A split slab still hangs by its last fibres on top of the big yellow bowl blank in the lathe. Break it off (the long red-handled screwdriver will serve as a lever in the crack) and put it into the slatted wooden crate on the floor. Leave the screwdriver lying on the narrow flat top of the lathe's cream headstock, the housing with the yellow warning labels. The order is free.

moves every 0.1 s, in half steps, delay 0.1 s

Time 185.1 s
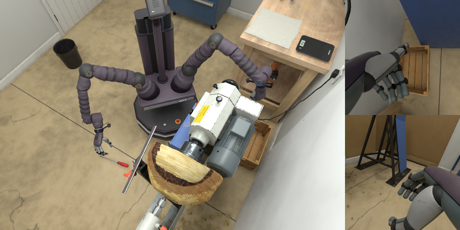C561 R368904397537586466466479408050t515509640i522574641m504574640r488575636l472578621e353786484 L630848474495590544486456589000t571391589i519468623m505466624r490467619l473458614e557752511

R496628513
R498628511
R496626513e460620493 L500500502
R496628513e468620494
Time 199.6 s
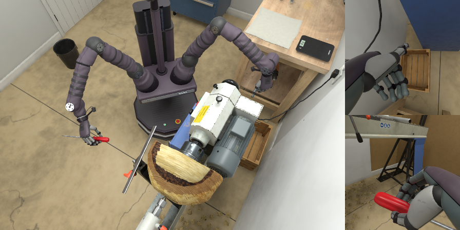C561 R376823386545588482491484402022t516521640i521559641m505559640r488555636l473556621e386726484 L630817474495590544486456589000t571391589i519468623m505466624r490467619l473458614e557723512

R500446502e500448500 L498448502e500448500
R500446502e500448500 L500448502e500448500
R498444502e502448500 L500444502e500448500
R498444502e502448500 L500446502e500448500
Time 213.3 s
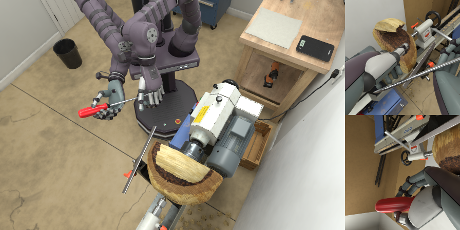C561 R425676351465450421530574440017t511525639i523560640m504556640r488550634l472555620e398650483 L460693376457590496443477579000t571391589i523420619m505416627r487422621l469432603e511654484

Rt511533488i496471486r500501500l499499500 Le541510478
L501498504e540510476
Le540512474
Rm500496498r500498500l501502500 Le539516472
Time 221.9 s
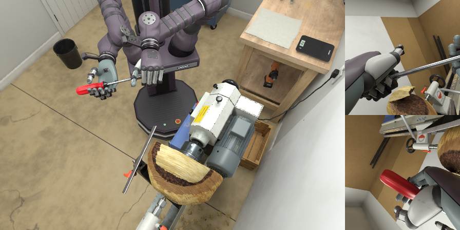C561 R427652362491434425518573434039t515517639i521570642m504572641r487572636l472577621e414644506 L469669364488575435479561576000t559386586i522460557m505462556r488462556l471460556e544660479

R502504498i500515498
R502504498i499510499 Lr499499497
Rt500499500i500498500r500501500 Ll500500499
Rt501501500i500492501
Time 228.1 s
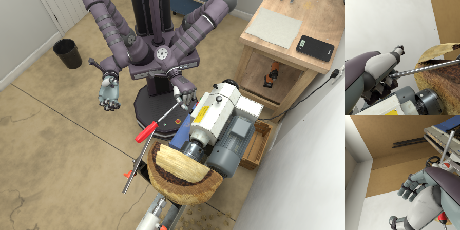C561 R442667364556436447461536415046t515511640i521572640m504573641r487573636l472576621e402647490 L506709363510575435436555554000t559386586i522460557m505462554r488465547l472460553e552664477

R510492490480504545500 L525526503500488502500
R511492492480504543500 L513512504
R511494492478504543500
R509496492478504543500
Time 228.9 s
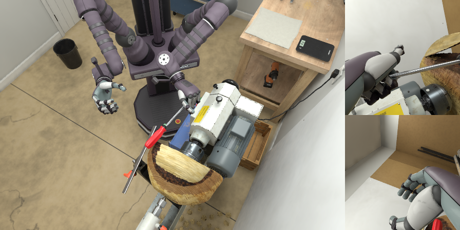C561 R446667360581460456449490415046t515511640i521572640m504573641r487573636l472576621e396650483 L509712363513576436433554551000t559386586i522460557m505462554r488465547l472460553e553665476

R505506493475506541500
R505506493475506541500e476516480
R505508495475508539500 L501498504
R503510495473508540500
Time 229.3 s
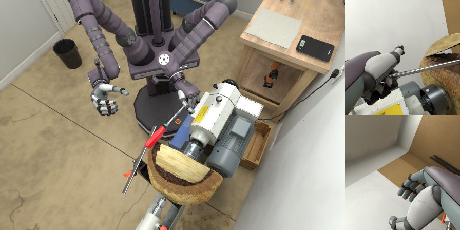C561 R447670359587475458451465420046t515511640i521572640m504573641r487573636l472576621e393652480 L509712363512576436433554551000t559386586i522460557m505462554r488465547l472460553e553665476

R503510495473508540500
R501512496473508540500
R501512496473506540500
R501516496473506538500
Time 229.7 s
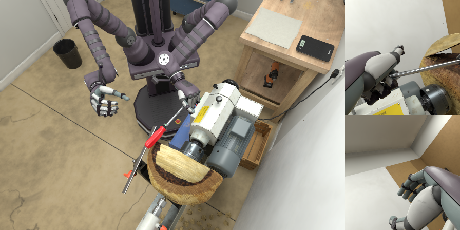C561 R448673357589490456459442430046t515511640i521572640m504573641r487573636l472576621e390654478 L509712363512576436433554551000t559386586i522460557m505462554r488465547l472460553e553665476

R499518494471508538500
R499516496471508538500
R497518496470508536500
R497518496470506536500
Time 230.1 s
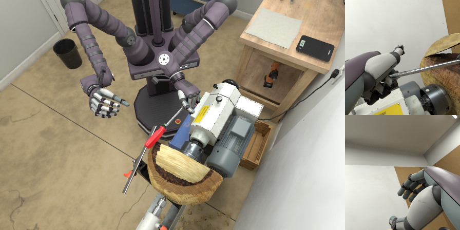C561 R447677356588502453472423443046t515511640i521572640m504573641r487573636l472576621e387656475 L509712363512576436433554551000t559386586i522460557m505462554r488465547l472460553e553665476

R495520495468506537500
R495520495468508537500
R495522497468508537500
R493524497468508535500
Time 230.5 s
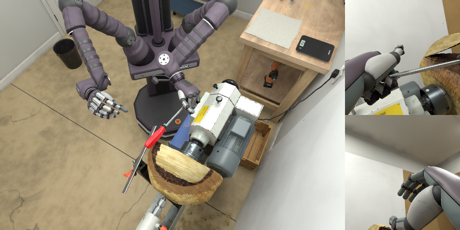C561 R446681354584512447488409460046t515511640i521572640m504573641r487573636l472576621e385659472 L509712363512576436433554551000t559386586i522460557m505462554r488465547l472460553e553665476

R493524497468506535500
R491522498468506535500
R493522497470506532500
R494522499471506530500
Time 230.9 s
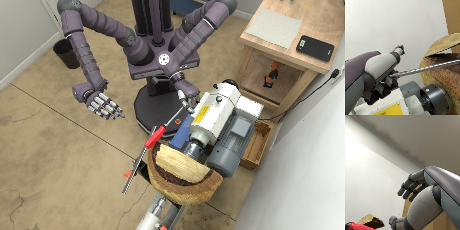C561 R444686353579519441507403478046t515511640i521572640m504573641r487573636l472576621e383661470 L509712363512576436433554551000t559386586i522460557m505462554r488465547l472460553e553665476

R494518499474504523500
R496512501479502518500
hold
R500502502495500505500
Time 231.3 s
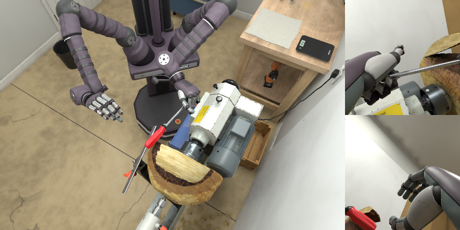C561 R443689352575520437518402490046t515511640i521572640m504573641r487573636l472576621e382663469 L509712363512576436433554551000t559386586i522460557m505462554r488465547l472460553e553665476

hold
hold
Rt500497500i500503500m500503500r500503500l500503500 L523502492498498502500
L543506480496494503500
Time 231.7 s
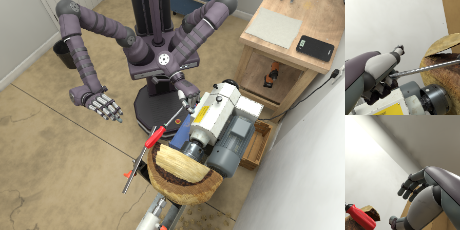C561 R443689352575520437519402491048t515511640i521573640m504574641r487574636l472577621e382663468 L510712363512576436433554551000t559386586i522460557m505462554r488465547l472460553e553665476

Rl500502500 L560512472494490503500
R506498501 L561512470494488503500
R526498485e490516481 L558512473495488505500
R548500466 L552512474497490505500
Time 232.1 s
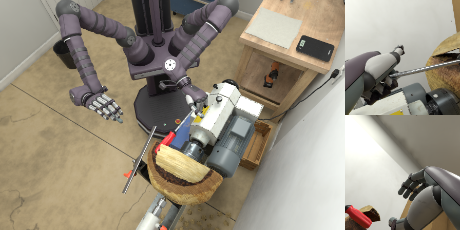C561 R444689351575520437519402491052t515508640i521575641m504576641r487576636l472579621e381663468 L520715357515574435429554545000t559386586i522460557m505462554r488465547l472460553e555668474

R567504448500500502500 L548510476496490503500
R578506438 L546510477496490503500
R585506435500502502500 L543510480496490503500
R587506434 L537508483496492503500
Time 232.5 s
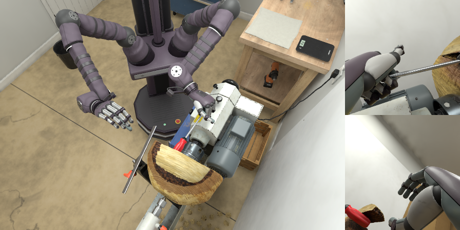C561 R456690340575521437520402491052t515508640i521575641m504576641r487576636l472579621e381670457 L528717352518574435426554540000t559386586i522460557m505462554r488465547l472460553e556670472

R587506434500502502500 L534506485496494501500
R582506437 L530504488496494501500
R571506446 L521504494
R557504456
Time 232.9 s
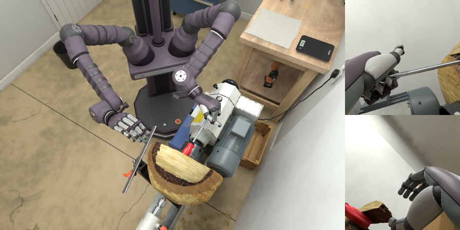C561 R470692329575522437520403490052t515508640i521575641m504576641r487576636l472579621e385678445 L533719350520573435424554537000t559386586i522460557m505462554r488465547l472460553e557672471

R536500475
R519498490
hold
hold
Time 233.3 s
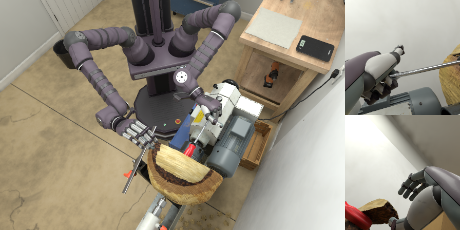C561 R475692325574522437521403490052t515508640i521575641m504576641r487576636l472579621e388681441 L534719350521573435424554536000t559386586i522460557m505462554r488465547l472460553e557672471

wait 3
L498496502498500502500
hold
hold
R518502488 L502496502
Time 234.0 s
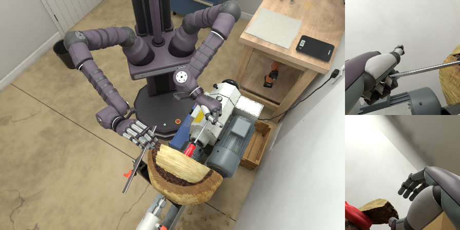C561 R475692325574522437520403490052t515508640i521575641m504576641r487576636l472579621e388681441 L533719350520573435424554536000t559386586i522460557m505462554r488465547l472460553e557672471

R536506475 L504496499
R552510462 L506498499
R555510459 L506498499
R550510464 L506496501
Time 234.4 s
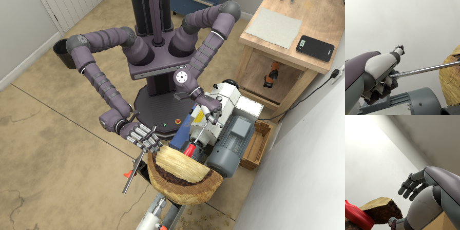C561 R481694320574522437521403490052t515508640i521575641m504576641r487576636l472579621e393686435 L534719349520573435424554537000t559386586i522460557m505462554r488465547l472460553e557672471

R541508470 L506496501
R536508475 L506496501
R530506478 L506496501
R522504486 L504496501
